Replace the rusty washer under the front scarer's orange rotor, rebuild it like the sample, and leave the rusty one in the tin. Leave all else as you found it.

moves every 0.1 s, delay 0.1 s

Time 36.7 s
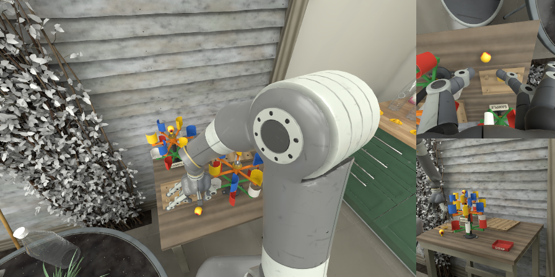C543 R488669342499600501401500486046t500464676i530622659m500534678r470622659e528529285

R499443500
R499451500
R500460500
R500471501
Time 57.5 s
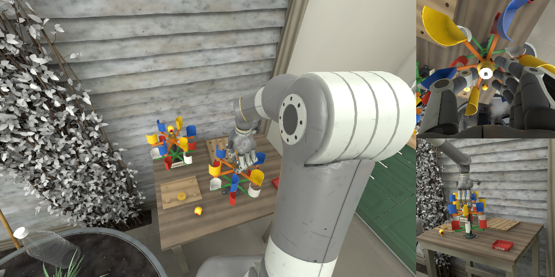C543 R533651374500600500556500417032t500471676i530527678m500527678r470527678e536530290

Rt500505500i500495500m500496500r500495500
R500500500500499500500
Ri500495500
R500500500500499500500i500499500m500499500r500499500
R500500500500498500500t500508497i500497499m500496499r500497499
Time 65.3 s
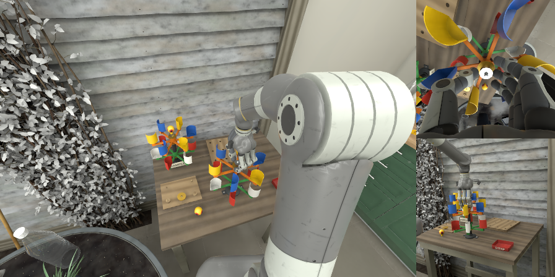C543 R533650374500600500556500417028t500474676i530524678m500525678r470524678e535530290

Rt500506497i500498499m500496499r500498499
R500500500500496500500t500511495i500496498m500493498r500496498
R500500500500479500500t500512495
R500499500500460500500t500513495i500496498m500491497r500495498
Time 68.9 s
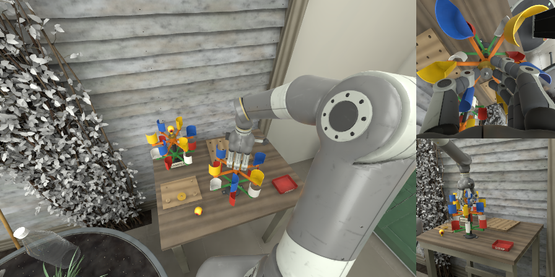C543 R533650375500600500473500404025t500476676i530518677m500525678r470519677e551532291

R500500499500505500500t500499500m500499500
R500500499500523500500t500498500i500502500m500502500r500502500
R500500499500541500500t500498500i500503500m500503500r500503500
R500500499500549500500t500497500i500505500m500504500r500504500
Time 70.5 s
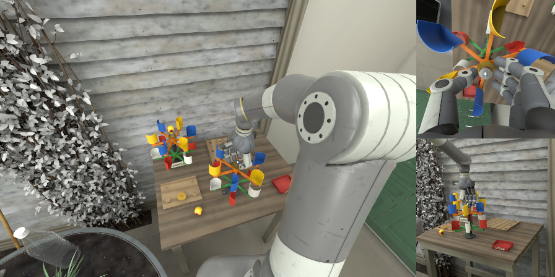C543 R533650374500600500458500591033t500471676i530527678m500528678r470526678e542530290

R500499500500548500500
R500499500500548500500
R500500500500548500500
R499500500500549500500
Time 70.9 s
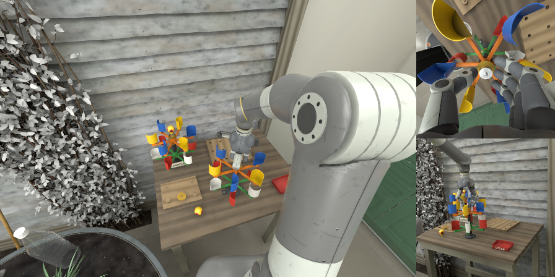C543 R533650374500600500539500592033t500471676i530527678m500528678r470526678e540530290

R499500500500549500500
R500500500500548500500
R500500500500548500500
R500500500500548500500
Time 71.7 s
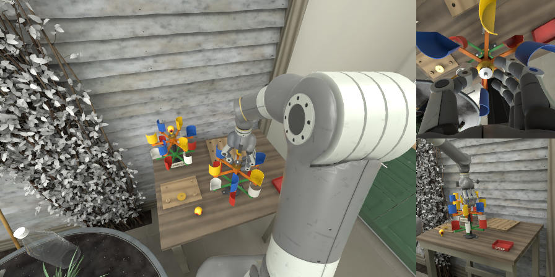C543 R533650374500600500595500468033t500471676i530527678m500528678r470526678e537530290

R500500500500512500500
hold
hold
R499500500t500503500i500498500m500497500r500498500
R499500500500499500500t500505500i500495500m500494500r500496500
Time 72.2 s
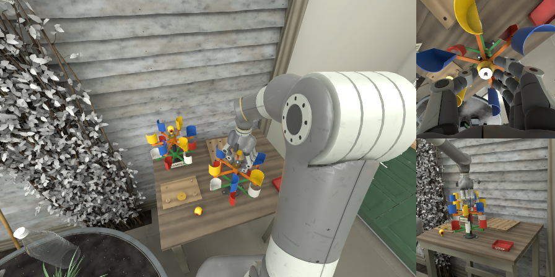C543 R533650374500600500586500449033t500471676i530527678m500528678r470527678e537530290

R500500500500498500500t500505500r500496500
R500500500t500501500i500499500m500499500r500501500
R500500500500499500500t500504498i500499499m500497498r500499499
R500500500500495500500t500510496i500496499m500494498r500496499
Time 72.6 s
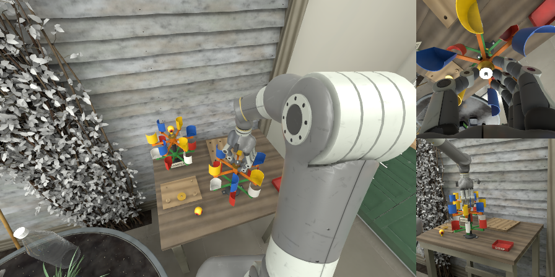C543 R533650374500600500587500451026t500475676i530523678m500524679r470523678e537530290

R500500500500478500500t500514495i500494498m500492497r500493498
R500500500500461500500t500515494i500494498m500490497r500493498
R500499500500454500500
R501499500500452500500t500513495i500497499m500488496r500496499
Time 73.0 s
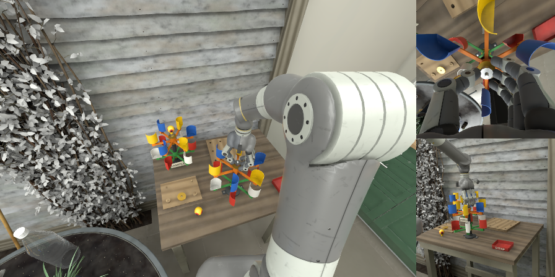C543 R532651374500600500598500482023t500478675i530518676m500525678r470518676e538530290

R501499500500452500500t500511497m500488497r500499500
R501499500500452500500t500510497i500499500
R501499501500451500500t500509497i500501501m500489497r500501501
R501499501500452501500t500507498i500502501m500491498r500502501
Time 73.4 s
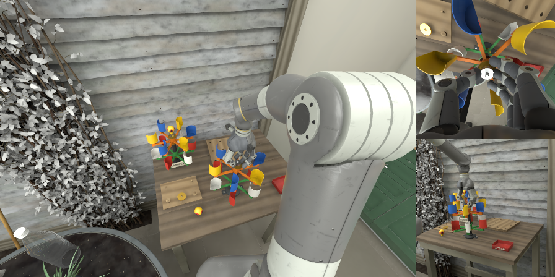C543 R532650374501600500585500553023t500479675i530515675m500525678r470516675e539530290

R501500501500452501500t500506498i500502501m500492498r500502501
R501500501500452500500t500505499i500502501r500503501
R500500501500452500500t500504499i500502501m500493499
R500500501500451500500t500503499i500502501m500494499r500502501
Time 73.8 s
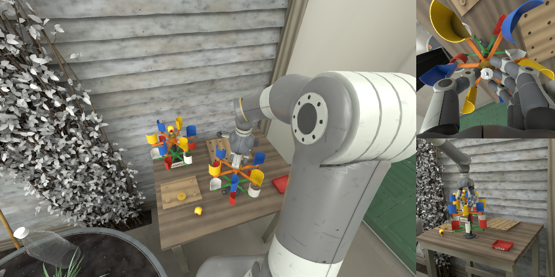C543 R533650374500600500526500597024t500478675i530517677m500525678r470518676e540530290

R500500501500451500500i500502501r500502501
R499500501500452500500t500503499i500502500m500495498
R499500501500452500500t500502499i500502500r500502500
R499500500500452500500m500496499e508501501
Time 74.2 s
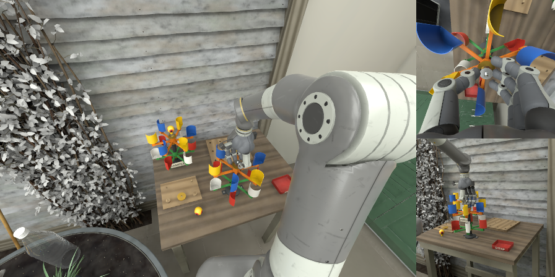C543 R533650374500600500453500588024t500476676i530519678m500524679r470520678e542530290

R499500500499452500500t500504499m500495499
R500500500499452500500t500507498i500499500m500494499r500499500
R500500500500452500500t500510497i500497499m500493498r500497499
R500500500500451500500
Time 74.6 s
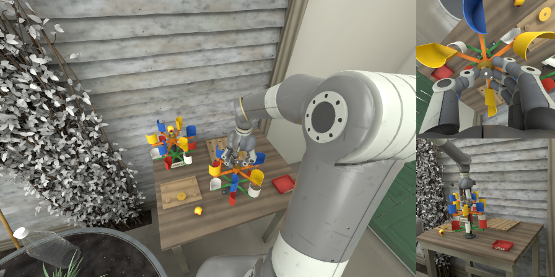C543 R533650374500600500406500533024t500476676i530521677m500524678r470521677e545531290

R499500500500450500500t500509497m500493498
R499500500500450500500t500507498r500499500
R499500500500450500500t500506498i500500501
R499500500500449500500t500505498i500501500m500494498r500501500
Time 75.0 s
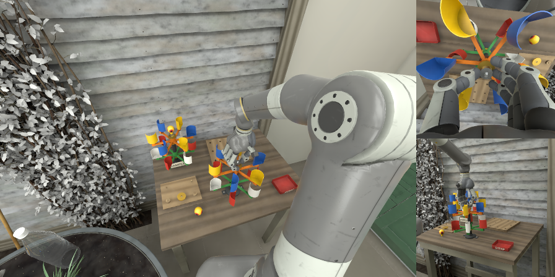C543 R533650374500600500409500458024t500477676i530518677m500524679r470518677e547531290

R499500500500449500500t500504499r500501501
R500500500500453500500i500501500
R500500500500470500500
R500500500500489500500
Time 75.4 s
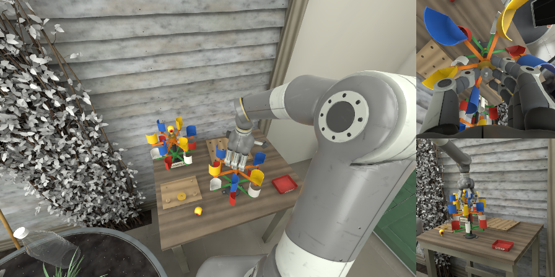C543 R533650375500600500463500407024t500477676i530519677m500524679r470519677e550531290

hold
Rr500501500
Rt500503499m500496499
R500500499t500501500m500498500r500501500
R500501499500503500500t500499500m500501500
R500501499500521500500t500498500i500502500m500502500r500502500
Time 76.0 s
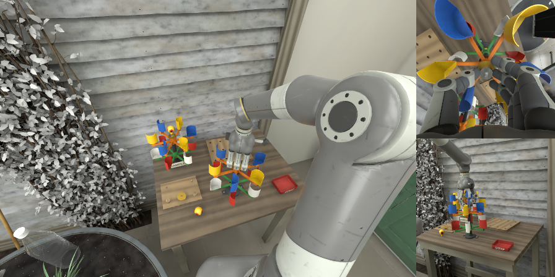C543 R533650374500600500473500404025t500476676i530519677m500524679r470520678e550531290

R500501500500541500500t500497500i500504500m500504500r500503500
R500500500500548500500t500496500i500505500m500504500r500504500
R501499500500549500500m500502500
R501499500500549500500i500503500r500504500
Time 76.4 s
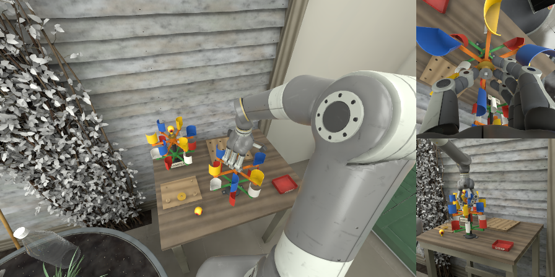C543 R533650374500600500429500430031t500473676i530522677m500528679r470523678e548531290

R500500500500549500500i500503501m500499500
R500500500500549500500
R500500499500548500500
R500500499500548500500m500499499
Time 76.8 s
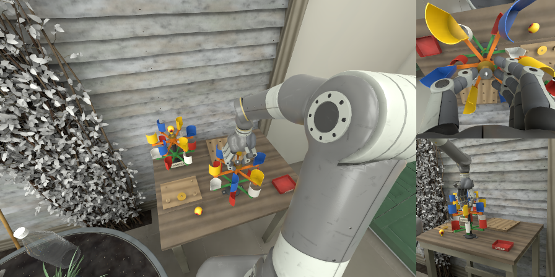C543 R533650374500600500400500498033t500471676i530526678m500528679r470526678e545531290

R500500500500549500500i500501500
R500500500500549500500
R500500500500548500500
R500500500500548500500
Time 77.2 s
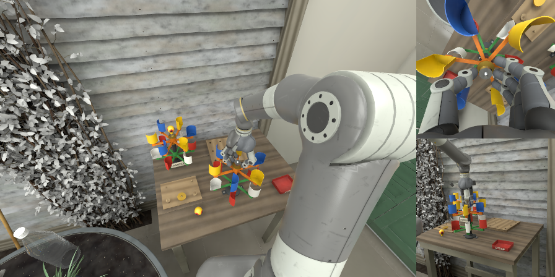C543 R533650374500600500426500567032t500471676i530527678m500527678r470527678e543530290

R500499500500549500500
R500500499500549500500
R500500499500548500500
R499500500501548500500
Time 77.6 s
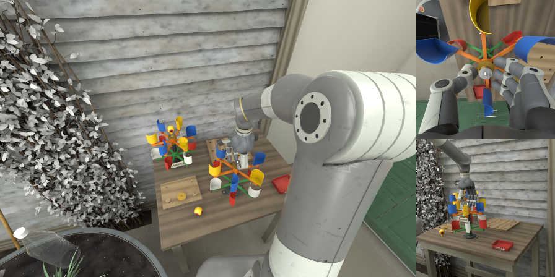C543 R533650374500600500492500600032t500471676i530527678m500527678r470527678e541530290

R499500501501549500500
R500500500500549500500
R500499500500548500500
R500500500500548500500e500500499
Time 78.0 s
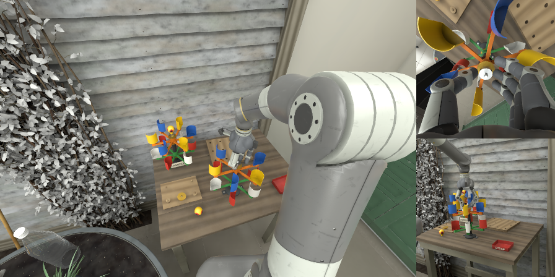C543 R533650374500600500563500578032t500471676i530527678m500527678r470527678e539530290

R500500500500549500500
R501500500500549500500
R500500500500548500500
R499500500500548500500
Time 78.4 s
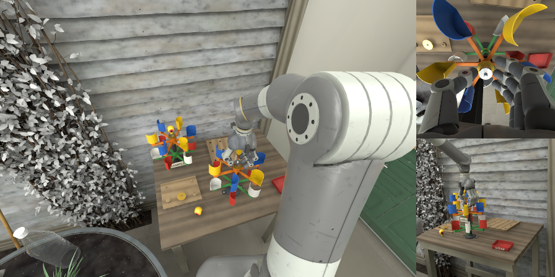C543 R533650374500600500599500514032t500471676i530527678m500527678r470527678e538530290

R500500500500549500500
R500500500500549500500
R500500500500548500500
R500499500500539499500
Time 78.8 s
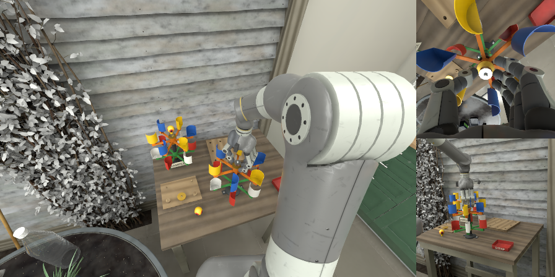C543 R533650374500600500582500442032t500471676i530527678m500527678r470527678e536530290

R500500500500519500500
R500500501500505500500
hold
R500500500
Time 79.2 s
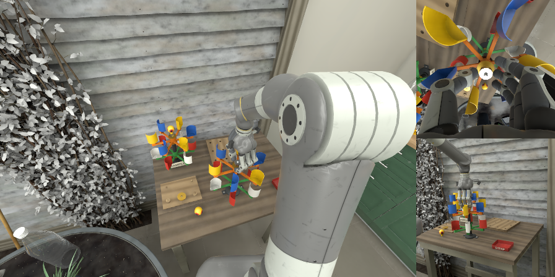C543 R533650374500600500556500417032t500471676i530527678m500527678r470527678e536530290

Rt500506499i500495500m500496500r500496500
R500500500500499500500
Rt500505500i500495500m500496500r500496500
R500499500500499500500t500502499i500499500m500499500r500500499
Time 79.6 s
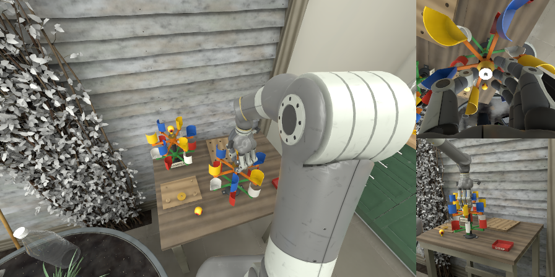C543 R533650374500600500556500417029t500473676i530525678m500525678r470525678e536530290

R500499500500498500500t500509497i500497499m500495499r500497499
R500500500t500515494i500494498m500491497r500494498
R500500500500490500500t500516493i500493497m500490496r500493498
R500500499500471500500t500515494i500494498m500487496r500494498
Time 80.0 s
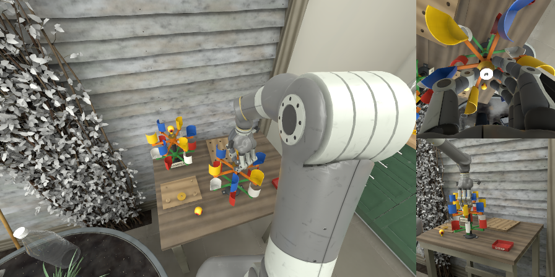C543 R533650375500600500558500418025t500477675i530520677m500525678r470521677e536530290

R500500498500456500500t500513496
R501500498500452500500t500512497r500498500
R501500499500451500500t500511497
R502500499500451500500i500500501r500500501
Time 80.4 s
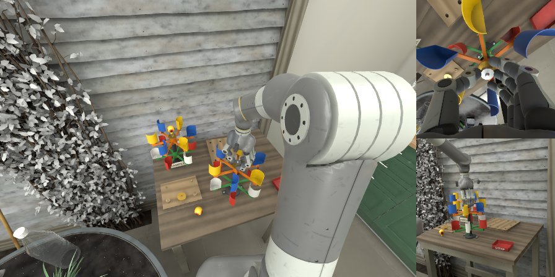C543 R532650374500600500593500463024t500479674i530514675m500527678r470515675e537530290

R502499499500451500500t500508497i500502501m500489497r500501501
R502500499500452500500t500506498i500503501m500491498r500503501
R502500500500452500500t500504499i500503501r500503501
R502499500500451500500t500503499i500503501m500492498r500504501
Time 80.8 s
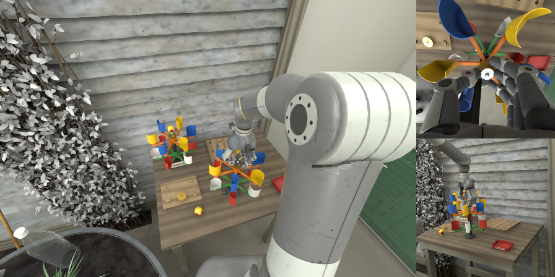C543 R532650374500600500593500536025t500479675i530516676m500527679r470516676e538530289

R501500500500451500500m500490497
R501500500500452500500m500491498
R501500500500452500500i500501500
R501500500500452500500t500506498e508501501
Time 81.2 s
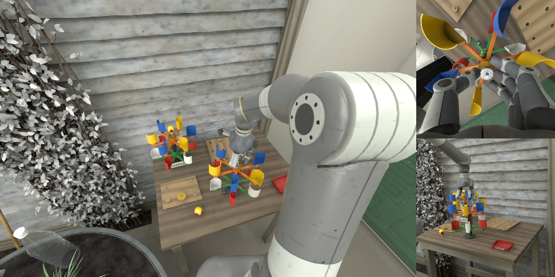C543 R533650374500600500551500586025t500477675i530518677m500526678r470519677e540530289

R501500501500452500500m500491497r500499500
R501499501500452500500t500507498i500499500
R500499501500452500500
R500500501500452500500
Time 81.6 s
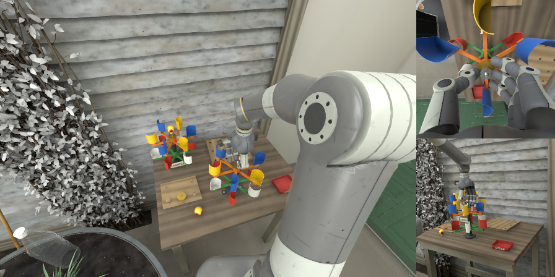C543 R533650374500600500470500595025t500477676i530519677m500525678r470519677e542530289

R500500501500452500500
R500500500500452500500
R500500500500452500500
R500500501500452500500t500506498
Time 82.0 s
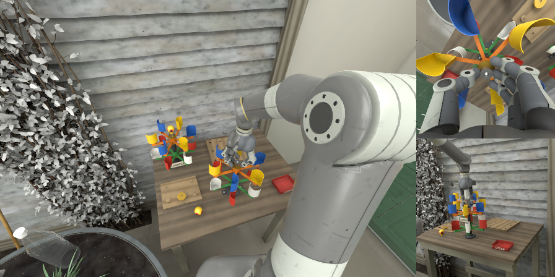C543 R533650374500600500413500550025t500477676i530518677m500525678r470519677e544530289

R499500501500451500500i500501500
R499500500500450500500
R499499500500450500500
R499499500500450500500
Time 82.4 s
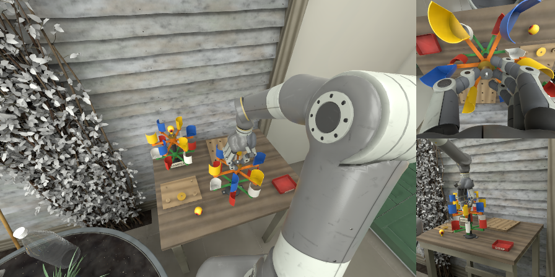C543 R533650374500600500403500476025t500476676i530518677m500525678r470519677e546531290

R499500500500450500500t500507498i500499500
R499500500500450500500
R499500500500453500500
R500500500500469500500
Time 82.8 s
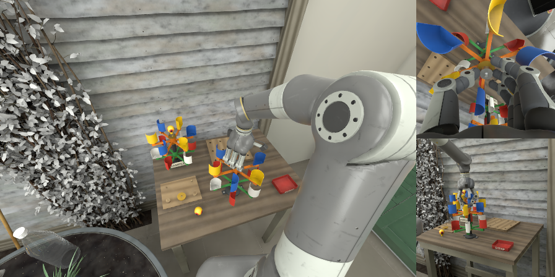C543 R533650375500600500447500415025t500476676i530518677m500525678r470519677e548531290

hold
R500500500500499500500
hold
R500499499
R500492499500503500500t500506498i500501500
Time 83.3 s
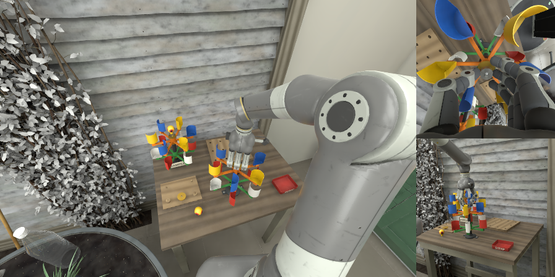C543 R533650375500600500473500404025t500477676i530518677m500525678r470519677e550531291

R499484500500507500500
R499477499500508500500
R500474500500507500500
R504476502500506500500
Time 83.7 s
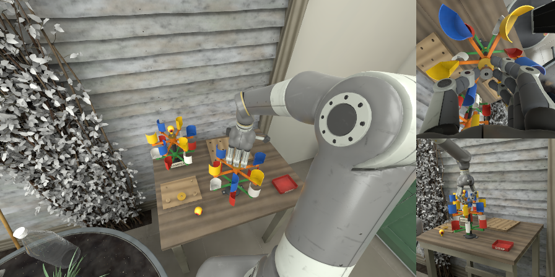C543 R533644374500600500465500406025t500476676i530518677m500525678r470519677e548530287

R509480505500506500500
R519486511500509500500
R528491517499513500500
R539496523499518500500
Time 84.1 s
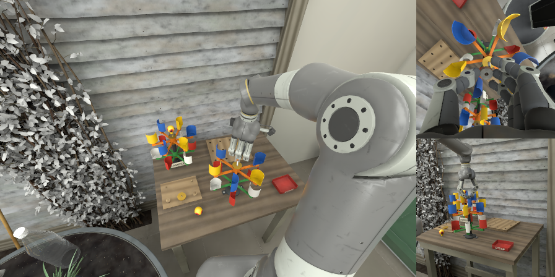C543 R537634377500600501454501411025t500477676i530519677m500525678r470519677e547529285

R546501527500522500500e522511522
R550508529500524500500
R551513530500525499500
R549518530501524499500
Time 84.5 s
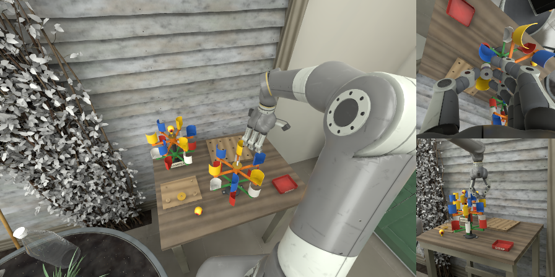C543 R557635388499600499428499430025t500477676i530519677m500525678r470519677e556534295

R547523528501523499500
R546529526501522499500
R543534525501521500500
R538540524501519500500
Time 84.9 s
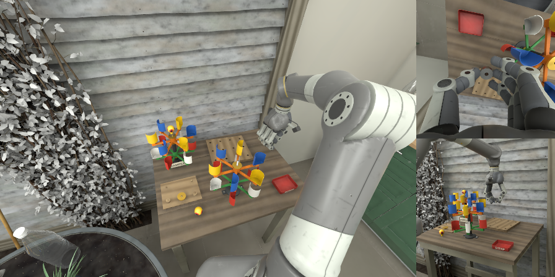C543 R578645401500600499408500460025t500477676i530519677m500525678r470519677e566544309

R534544521501518499500
R528549517501517499500
R522553514501515499500
R516555510501513499500
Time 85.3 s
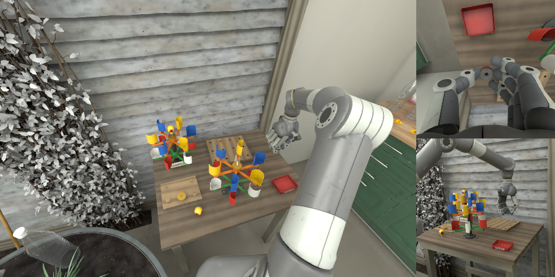C543 R594665410500600499401499488025t500477676i530519677m500525678r470519677e574558321

R511555507501511500500
R505549504502507500500
R501541502502504499500
R498529500
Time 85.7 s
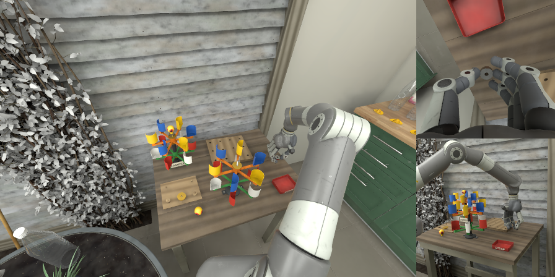C543 R600689413499600499400499505025t500477676i530519677m500525678r470519677e579571330

R498519500
R499509500500500500500
hold
R500500500
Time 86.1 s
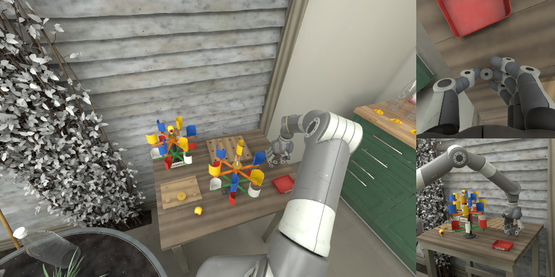C543 R599698413500600500400500507025t500477676i530519677m500525678r470519677e579575333

hold
hold
R500502500
R500506500
R500511500
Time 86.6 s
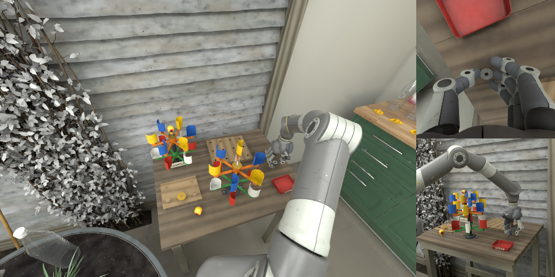C543 R600699413500600500400500507025t500477676i530519677m500525678r470519677e580576333

R501513500
R500511500
R500507499
R500503500
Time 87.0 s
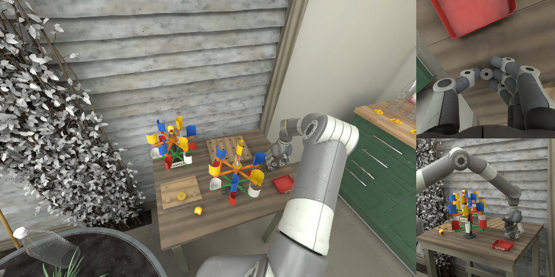C543 R600704413500600499400500507025t500477676i530519677m500525678r470519677e580579334

R500501500
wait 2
Rt500503499m500495498
R500499500500499500500t500501500m500499500
R500492500t500499500i500502500m500501500r500502500
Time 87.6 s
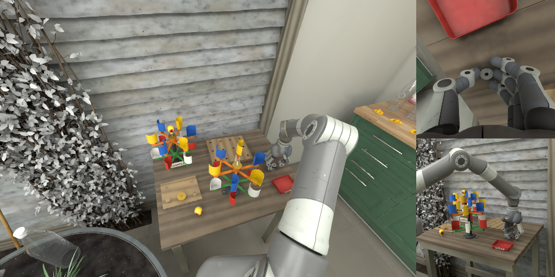C543 R600704413500600500400500507026t500476676i530519677m500526678r470519677e580579335

R500482500t500497500i500503500m500502500r500503500
R500469500t500496500i500505500m500503500r500505500
R500459499t500492500i500509501m500507500r500508501
R500448499t500486500i500515501m500512500r500515501
